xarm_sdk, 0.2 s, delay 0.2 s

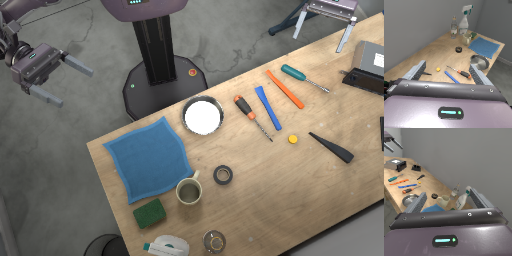R 415 -227 402, 65 74 -18, 73 -55 41, 110. L 401 419 326, 70 -51 -50, -63 -77 -10, 110. Camera 784 -33 1053, -29 7 -95, 24 97 0
right.set_servo_cartesian([414.5, -226.9, 401.8, 114.1, -63.5, 116.6])
right.set_gripper_position(850)
left.set_servo_cartesian([400.8, 418.5, 326.2, -168.4, -59.4, -49.3])
left.set_gripper_position(850)

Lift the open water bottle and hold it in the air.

right.set_servo_cartesian([414.0, -226.9, 361.5, 113.9, -63.4, 116.8])
left.set_servo_cartesian([401.2, 418.5, 285.1, -168.3, -59.5, -49.4])
